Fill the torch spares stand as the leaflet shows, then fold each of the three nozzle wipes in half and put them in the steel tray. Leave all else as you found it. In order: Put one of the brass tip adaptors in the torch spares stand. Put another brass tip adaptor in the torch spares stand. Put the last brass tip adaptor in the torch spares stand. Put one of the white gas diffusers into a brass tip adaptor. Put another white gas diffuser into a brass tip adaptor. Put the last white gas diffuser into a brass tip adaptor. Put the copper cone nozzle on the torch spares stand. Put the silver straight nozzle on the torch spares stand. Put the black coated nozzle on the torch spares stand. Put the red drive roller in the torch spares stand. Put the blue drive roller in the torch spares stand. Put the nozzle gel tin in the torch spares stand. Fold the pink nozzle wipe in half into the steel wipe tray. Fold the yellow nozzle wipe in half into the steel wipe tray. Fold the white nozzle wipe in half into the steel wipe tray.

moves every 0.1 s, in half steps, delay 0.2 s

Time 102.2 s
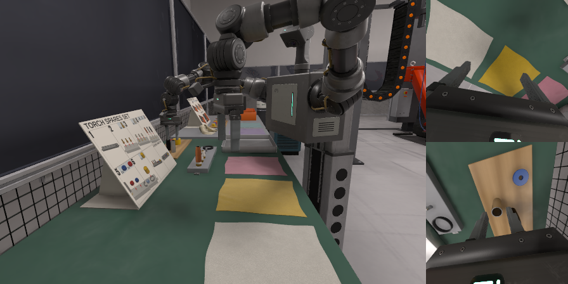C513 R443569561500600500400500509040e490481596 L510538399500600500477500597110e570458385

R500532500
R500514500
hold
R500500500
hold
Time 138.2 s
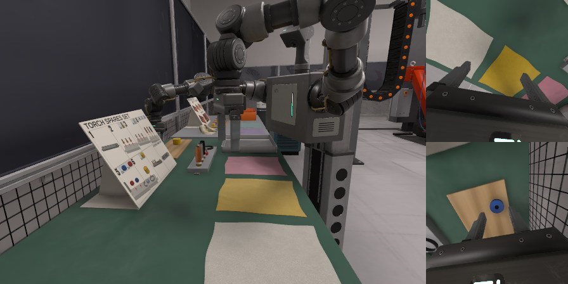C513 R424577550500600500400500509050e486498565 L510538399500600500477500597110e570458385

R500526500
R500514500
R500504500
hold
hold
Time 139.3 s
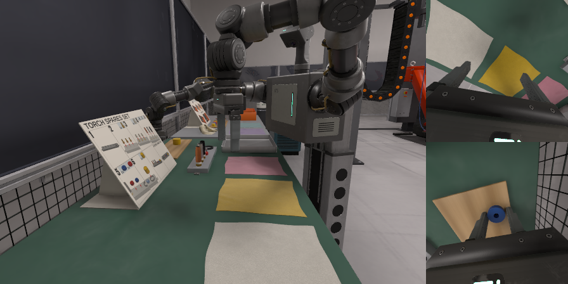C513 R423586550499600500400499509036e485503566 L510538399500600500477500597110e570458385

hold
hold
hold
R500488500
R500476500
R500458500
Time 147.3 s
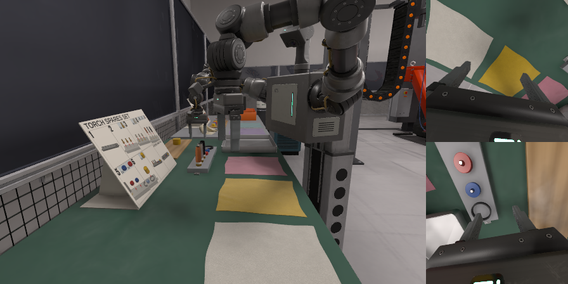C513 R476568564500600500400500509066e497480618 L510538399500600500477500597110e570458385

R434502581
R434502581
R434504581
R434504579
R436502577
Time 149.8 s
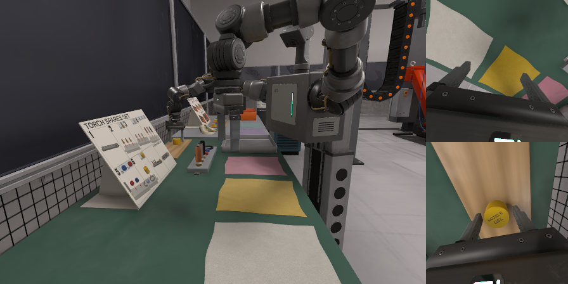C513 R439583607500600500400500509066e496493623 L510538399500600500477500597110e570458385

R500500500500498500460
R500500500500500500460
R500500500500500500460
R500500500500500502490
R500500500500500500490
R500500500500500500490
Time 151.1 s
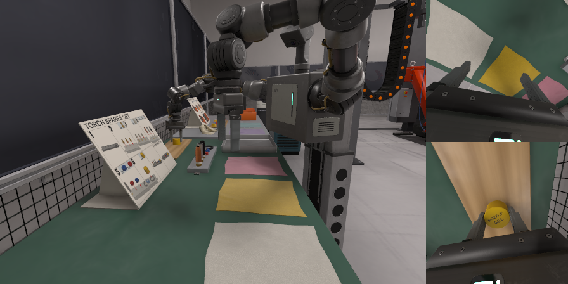C513 R439583607500600500400500509048e496493623 L510538399500600500477500597110e570458385

R500450500
R504450496
R510456492
R517468487
R525478481
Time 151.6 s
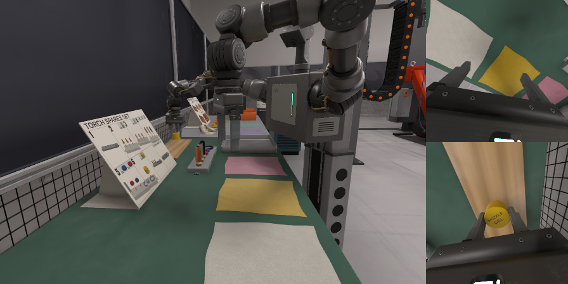C513 R440573607500600500400500509048e497488624 L510538399500600500477500597110e570458385

R533486472
R542490464
R554494453
R563496445
R571496441
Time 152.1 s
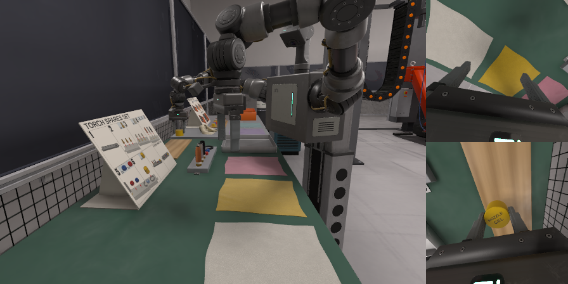C513 R447568601500600500400500509048e501484627 L510538399500600500477500597110e570458385

R575494436e510480504
R579494434e508470494
R579496432500502498500e504474490
R577496434
R575496434
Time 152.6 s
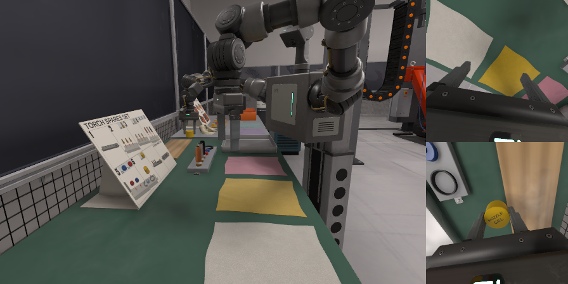C513 R465567585499600501400499508048e504480630 L510538399500600500477500597110e570458385

R567496443
R562498449
R550500458
R537502468
R525510479
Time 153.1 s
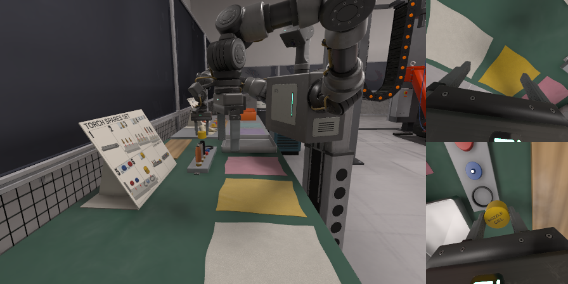C513 R484566570499600501400499510048e502477625 L510538399500600500477500597110e570458385

R519518485
R512528491
R506536496
R502534498e490518494
R500526500e494512496
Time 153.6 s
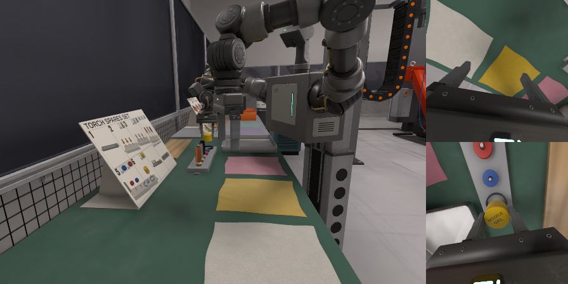C513 R491570564500600500400500510048e499478620 L510538399500600500477500597110e570458385

R500514500e496506498
Re498502500
R500500500
hold
hold
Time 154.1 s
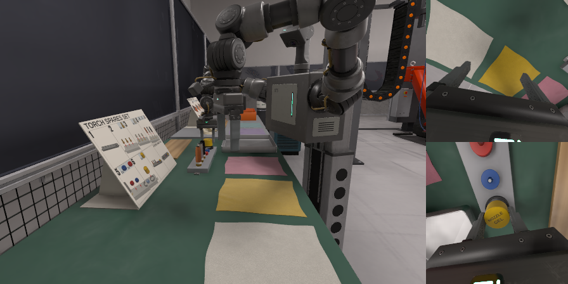C513 R491575564500600500400500509048e497482619 L510538399500600500477500597110e570458385

R500504500
R500508500498500500500
R500512500
R500512500
R500512500
R500510500
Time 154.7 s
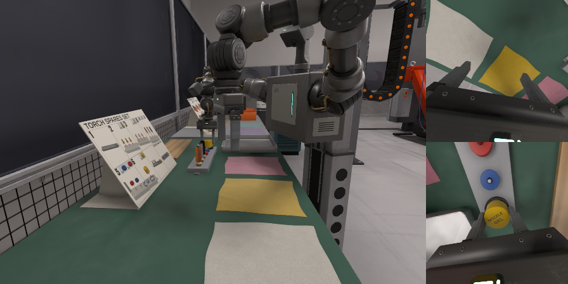C513 R491577564500600500400500509048e497483620 L510538399500600500477500597110e570458385

R500506500
R500504500
R500504500
hold
R500500500
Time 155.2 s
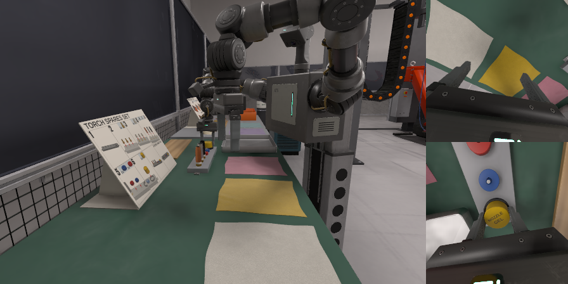C513 R491580564500600499400500509048e496485620 L510538399500600500477500597110e570458385

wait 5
R500500500500500500518
hold
hold
hold
hold
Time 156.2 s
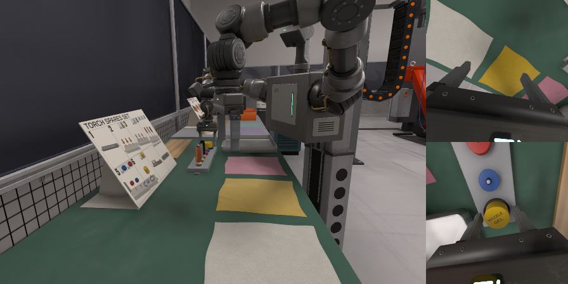C513 R491580564500600500400500509066e496485619 L510538399500600500477500597110e570458385

hold
R500488500
R500476500
R502458500500498500497
R502444500
R500428500
R500418500
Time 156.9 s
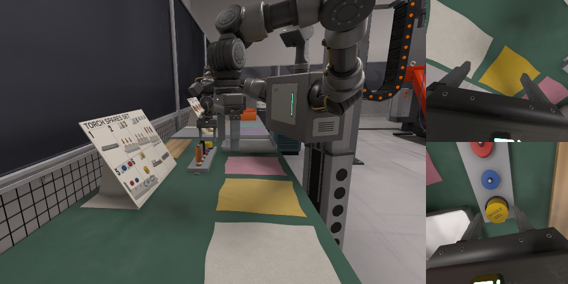C513 R491573564500600499400500509063e498482620 L510538399500600500477500597110e570458385

R500424500e530440501
R500436500e532436494
R500452500e526452495
R500468500
R500484500
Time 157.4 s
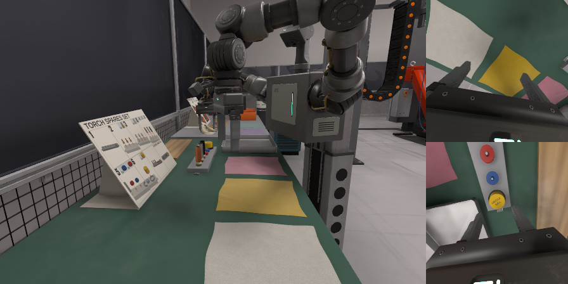C513 R491555564500600500400500509063e505468622 L510538399500600500477500597110e570458385

hold
hold
hold
B499500500
B492500497
B480500492
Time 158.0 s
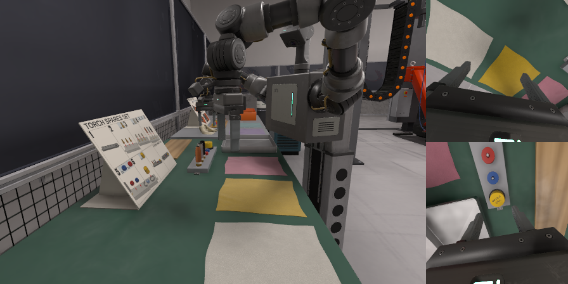C513 R491552564500600500400500509063e507465621 L510538399500600500477500597110e570458385

B465500486
B453501481
R510494504 B445501477
R506496504 B440501476
L498502500 B439501477
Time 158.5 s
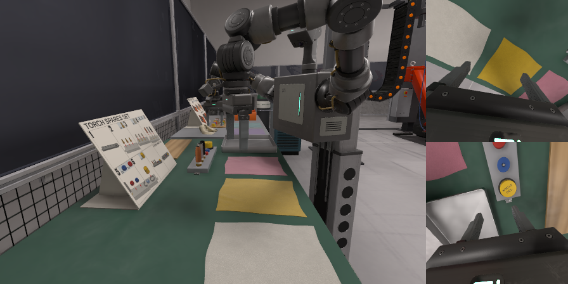C513 R505552571500600500401500512063e524465628 L519539405500600500481500598110e579458390

B444501477
B450501480
B461501485
R494502498 L496502498 B474500491
hold
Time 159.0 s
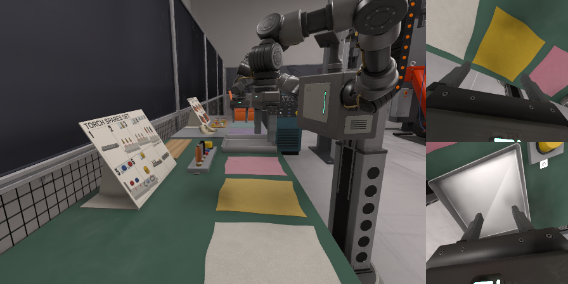C513 R541551586500600500402500521063e563465641 L540538420500600500489500599110e597458399

R492504496502500498500
hold
hold
hold
hold
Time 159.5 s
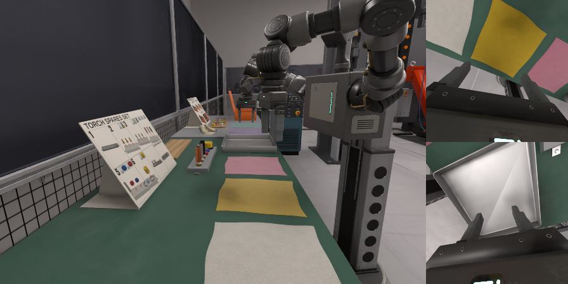C513 R547552588500600500402500522063e571465643 L543539422500600500490500600110e602458400

hold
hold
hold
L502498498
L504496496
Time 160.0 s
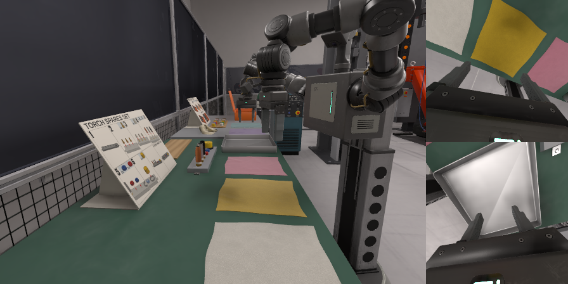C513 R547552588500600500403500522063e571465643 L544538422500600500491500600110e602458401

L506494490502500502500
L507494484502502504500
L509492478502502504500e527492487
L513490473502502504500e533490486
L517488469504502506500e539494480
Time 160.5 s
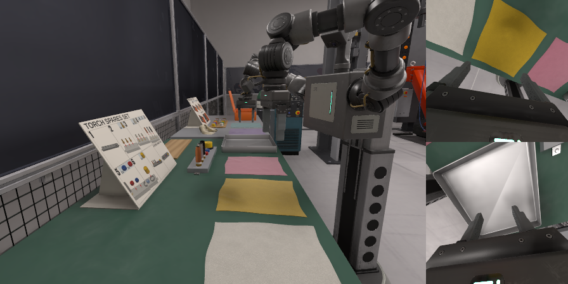C513 R547552589500600500403500522063e571465643 L545537420499600501491499600110e604458399

L520488465506504508500e547498476
L522488463506504508500e553498473
L526490461508504508500e555502471
L530492463510506510500e563504469
L532494464511508512500e566510467
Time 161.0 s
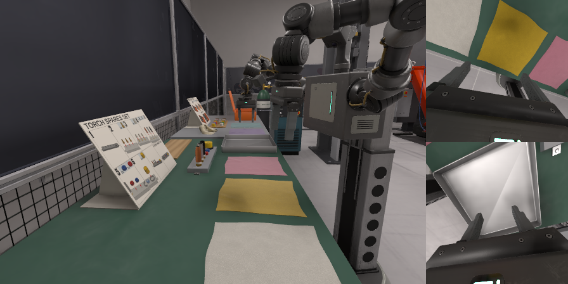C513 R547552588500600500403500522063e571465643 L549535411493600505494494600110e615457394

L532498466513510513500e568518467
L533504470515512513500e568526465
L533508476517512515500e568532465
L531512482517514517500e570538465
L530518493519518519500e568548467
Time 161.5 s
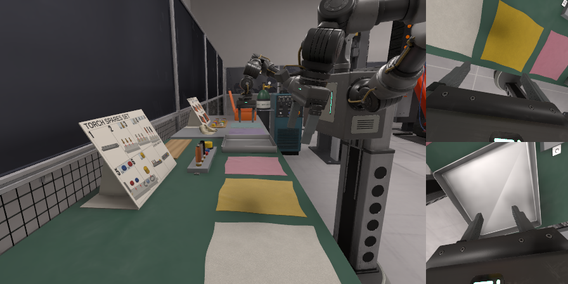C513 R547552588500600500403500522063e571465643 L558534402483597518503483598110e632460385

L526522503521520521500e562558467
L523524515523524523500e557566467
L515526527523526525500e549572470
L508528540523528527500e537580472
L502526550523528529500e529588475
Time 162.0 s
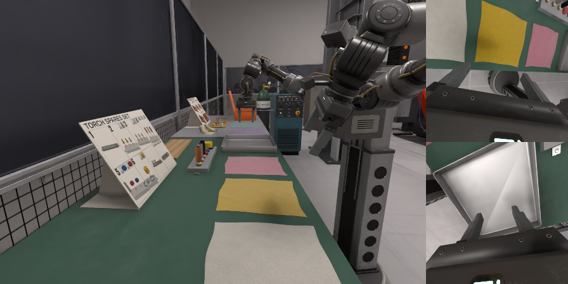C513 R547552588500600500403500522063e571465643 L565538401471587539524468591110e650474376

L495524558525528529500e515594477
L489526565525528527500e497594482
L483528571523526523500e481596485
L478526575523522519500e465594490
L472526583523522515500e452592496
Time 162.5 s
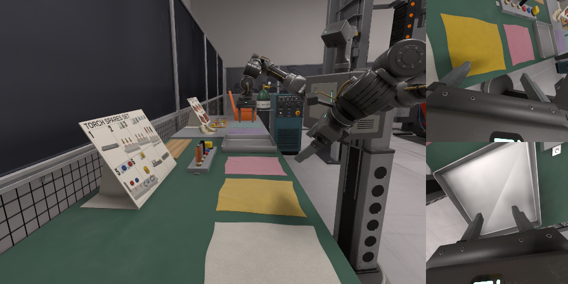C513 R547552588500600500403500522063e571465643 L565545415464567565556460573110e655497369

L468524588520522509500e434580501
L466522594516524505500e416572508
L465514604512526505500e405558515
L471510608506528506500e401542521
L475504609502530506500e395524527
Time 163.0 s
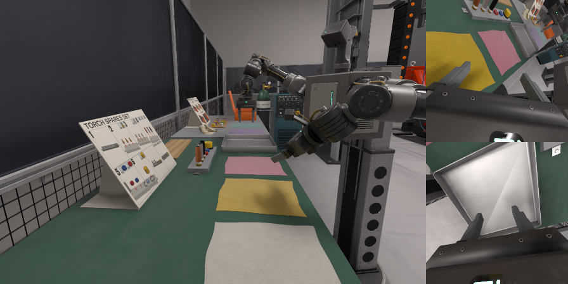C513 R547552588500600500403500522063e571465643 L557552437473549583574456551110e641520369

L481500609498532506500e389510533
L487496607492534506500e388496541
L491496603488534509500e390478545
L494496594484534509500e392458549
L500496586478532509500e400448555
